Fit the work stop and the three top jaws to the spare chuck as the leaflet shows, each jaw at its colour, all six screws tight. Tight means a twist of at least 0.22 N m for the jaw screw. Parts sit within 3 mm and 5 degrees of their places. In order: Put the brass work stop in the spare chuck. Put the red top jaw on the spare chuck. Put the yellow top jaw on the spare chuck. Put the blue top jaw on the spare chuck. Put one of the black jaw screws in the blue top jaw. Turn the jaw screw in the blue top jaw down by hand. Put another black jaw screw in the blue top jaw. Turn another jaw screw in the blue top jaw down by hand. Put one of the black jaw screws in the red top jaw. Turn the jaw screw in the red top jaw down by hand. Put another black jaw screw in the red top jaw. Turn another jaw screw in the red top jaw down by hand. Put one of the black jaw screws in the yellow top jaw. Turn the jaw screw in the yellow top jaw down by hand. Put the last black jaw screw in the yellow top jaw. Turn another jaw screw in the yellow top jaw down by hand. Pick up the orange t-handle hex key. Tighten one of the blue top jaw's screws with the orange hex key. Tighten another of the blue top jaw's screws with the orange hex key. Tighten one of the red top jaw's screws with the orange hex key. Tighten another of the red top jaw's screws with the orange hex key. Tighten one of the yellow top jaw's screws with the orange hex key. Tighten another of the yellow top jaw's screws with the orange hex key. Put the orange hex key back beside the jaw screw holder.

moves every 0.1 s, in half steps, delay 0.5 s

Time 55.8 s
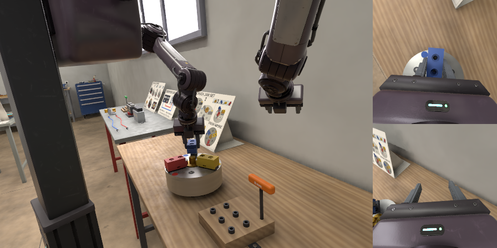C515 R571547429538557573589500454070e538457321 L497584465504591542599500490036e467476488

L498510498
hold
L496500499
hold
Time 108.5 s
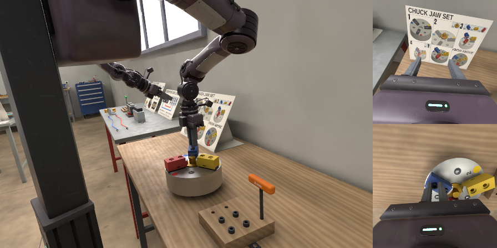C515 R498583468500600500541500409015e534488409 L470547561570557543553500415070e366456517

R498498498500614500500e498500502
R498498498500614500500e498502500
R498498498500616500500e500498502
R500498498502614500500e498500500
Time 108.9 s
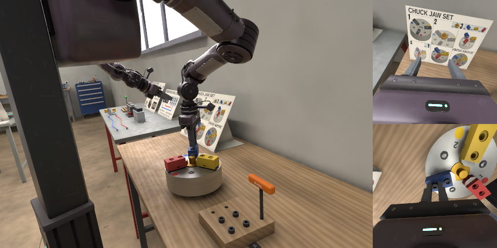C515 R497583468500600500457500410015e532493406 L470547561570557544553500415070e366456517

R500498498502614500500e498500500
R500498498500616500500
R500498498500608500514
R500498498502566500507
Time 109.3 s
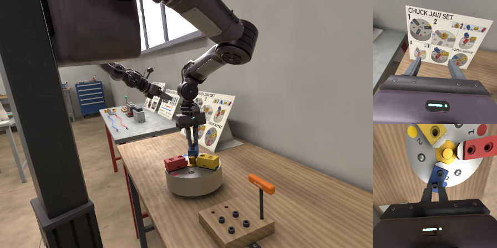C515 R497583468500600499403500475015e532494406 L470547561570557544553500415070e366456517

R500498498502524500500
R500498498500504500500
hold
hold
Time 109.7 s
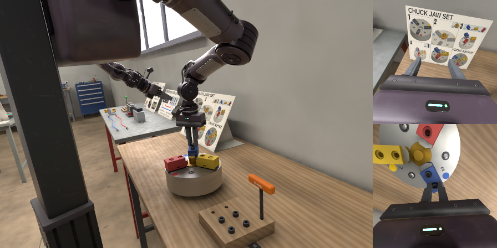C515 R497583468500600499419500558015e531495405 L470547561570557544553500415070e366456517

hold
hold
R499498496500492500500e503492508
R499498496500452500500e508482513
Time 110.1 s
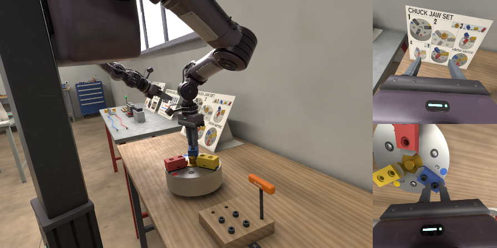C515 R497583468500600500440500580022e530497404 L470547561570557544553500415070e366456517

R500498498500408500500
R500498498500388500500
R500498498500386502500
R499498496500386502500e509466521
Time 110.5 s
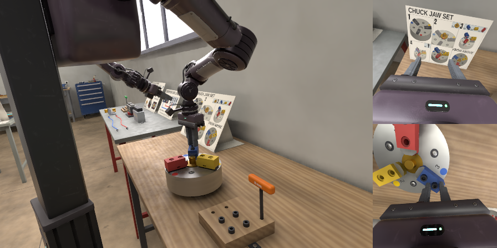C515 R497583468500600500440500580022e530497404 L470547561570557543553500415070e366456517

R499498496502384500500
R502498498502384500500
R501498496500386500500
R499498496500386500500e502462526
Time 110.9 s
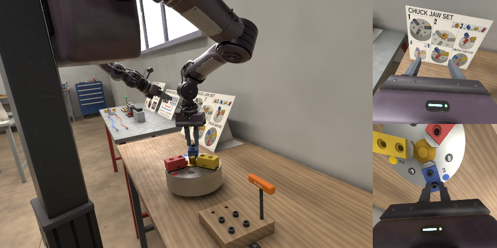C515 R497583468500600499403500523022e532493407 L470547561570557544553500415070e366456517

R500498498500386500500
R500498498500384500500
R499498496500386500500
R499498496500386500500e494460525
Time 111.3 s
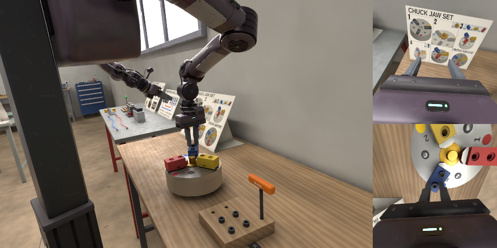C515 R497583468500600500420500441022e534486410 L470547561570557544553500415070e366456517

R502498498502386500500
R500496498502386502500
R499498496500384500500
R500498498500386500500e487476520
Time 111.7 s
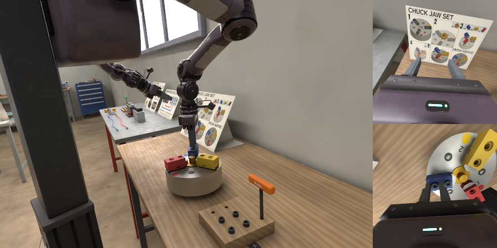C515 R497583468500600499494499400022e535478415 L470547561570557544553500415070e366456517

R502498498500386500500e495492507
R499498496500386500500e498504500
R499498496500386500500e498506500
R500498498500384500500e498502500
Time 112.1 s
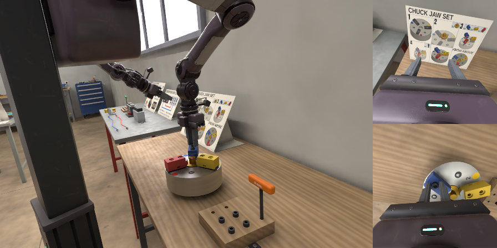C515 R497583468500600500573500431022e534469420 L470547561570557544553500415070e366456517

R500498498500384502500e497496505
R500500498500386502500e497496505
R499498496500394500486e498506500
R501498496502434500500
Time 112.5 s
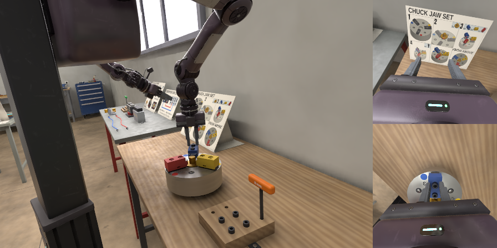C515 R497583468500600500599500511022e533466422 L470547561570557543553500415070e366456517

R501500496502476500500
R500498498500496500500
hold
hold
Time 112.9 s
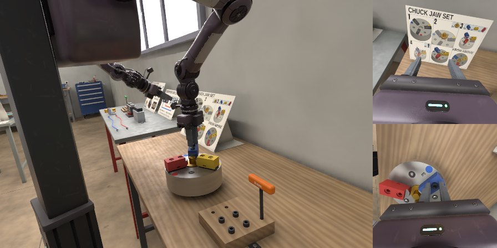C515 R497583468500600500556501583022e532466422 L470547561570557544553500415070e366456517

hold
hold
R500498498500548500500
R500498498500598500500
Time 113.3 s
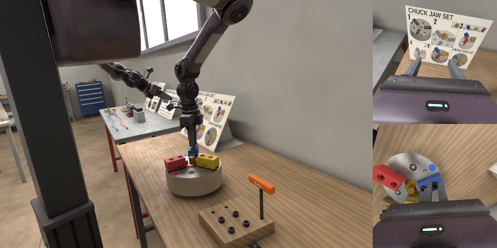C515 R497583468500600500538500592014e533466422 L470547561570557544553500415070e366456517

R500498498500616500500
R500498498500616500500
R500498498500616500500
R500498498502614500500
R500498498502614500500
R500498498500614500500
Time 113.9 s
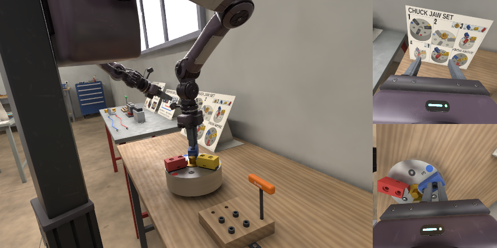C515 R497583468500600500568500573013e534470420 L470547561570557543553500415070e366456517

R500498498500616500500
R500498498500616500500
R500498498500616500500
R500498498500614500500
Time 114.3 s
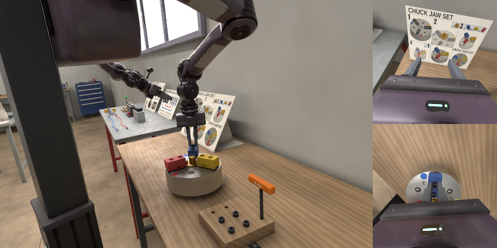C515 R497583468500600500600500494013e535478414 L470547561570557543553500415070e366456517

R500498498500614500500
R500498498500614500500e490522491
R499498496500614500500e494508499
R499498496500616500500e497500505
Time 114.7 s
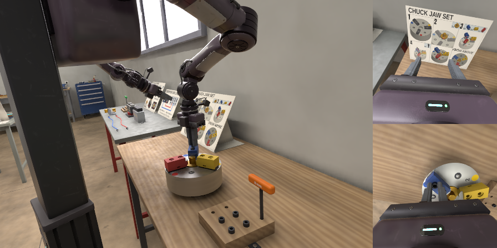C515 R497583468500600500560500420013e534486410 L470547561570557544553500415070e366456517

R499498496500614500500e497500505
R499498496500614500500e497500505
R499498496500616500500e497500505
R499498496500616500500e497502505
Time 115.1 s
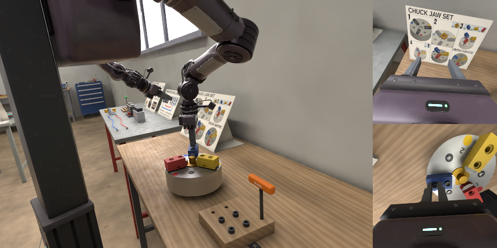C515 R497583468500600500477500403013e532493406 L470547561570557543553500415070e366456517

R499498496500614500500e497498507
R499498496500614500500
R499498496500614500500e487520494
R499498496500608500515
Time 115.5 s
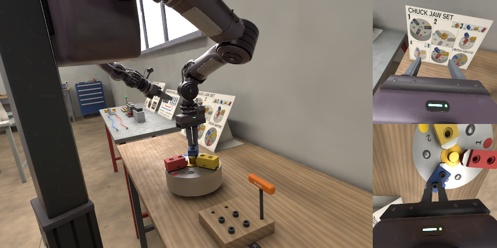C515 R497583468500600500411500455013e532493406 L470547561570557543553500415070e366456517

R499498496500566500508
R499498496500524500500
hold
hold
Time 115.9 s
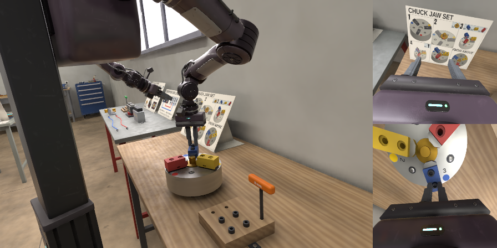C515 R497583468500600500408500539013e532494405 L470547561570557544553500415070e366456517

hold
R500500498
hold
R500498498500492500500
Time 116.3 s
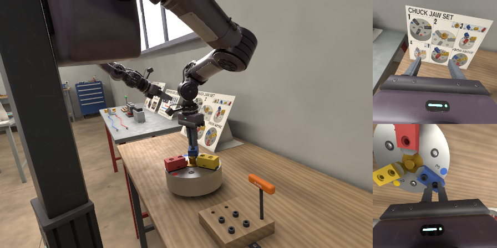C515 R497583468500600500440500580017e530498403 L470547561570557544553500415070e366456517

R500498498500450500500
R500498498500408500500
R500498498500390502500e513468520
R499498496500386502500
R499498496500384500500
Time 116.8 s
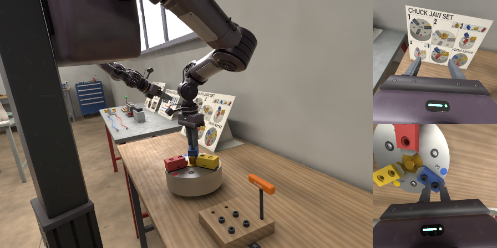C515 R497583468500600500439500579021e530498403 L470547561570557543553500415070e366456517

R500498498500384500500
R500498498502386500500e508464523
R499498496502386500500
R501496496500386500500
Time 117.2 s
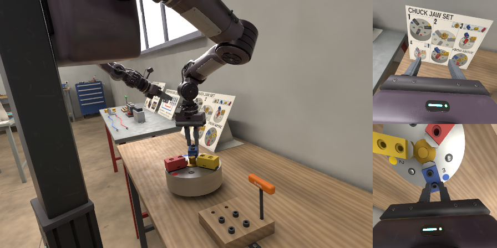C515 R497583468500600500403500524021e532494406 L470547561570557544553500415070e366456517

R502498498500386500500
R500498498500384500500
R500498498500384500500e496462527
R500498498500386500500
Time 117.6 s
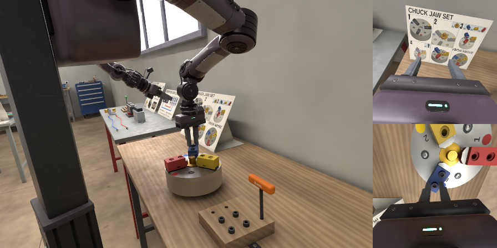C515 R497583468500600500414500450021e534487410 L470547561570557544553500415070e366456517

R499498496500386500500
R499498496500386502500e492460526
R500498498500386502500
R502498498502386500500
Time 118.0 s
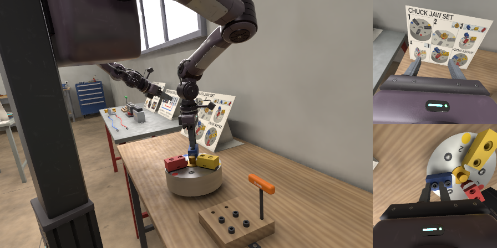C515 R497583468500600500494500400021e535479414 L470547561570557544553500415070e366456517

R499498496502384500500e494482511
R499498496500384500500e496502503
R501498496500386500500e498506500
R502498498500386500500e496502503
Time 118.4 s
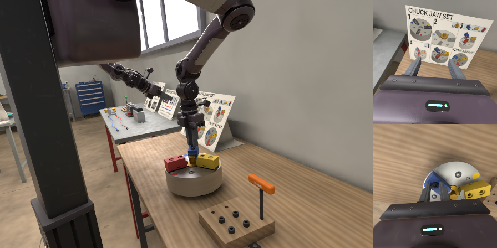C515 R497583468500600499572500431021e534471419 L470547561570557544553500415070e366456517

R500498498500386500500e498498502
R499498496500386500500e498500502
R499498496500392500487e498496502
R500498498500432500500
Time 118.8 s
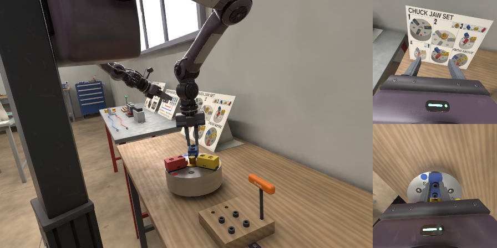C515 R497583468500600500599500512021e533466422 L470547561570557544553500415070e366456517

hold
hold
hold
hold
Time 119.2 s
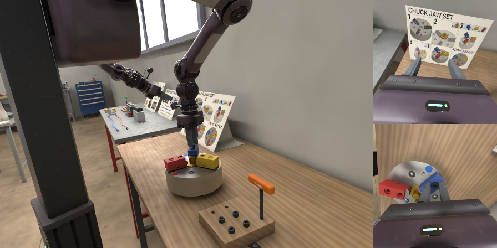C515 R497583468500600500564500577021e533466422 L470547561570557544553500415070e366456517

hold
hold
R500498498500548500500
R500500498500596500500
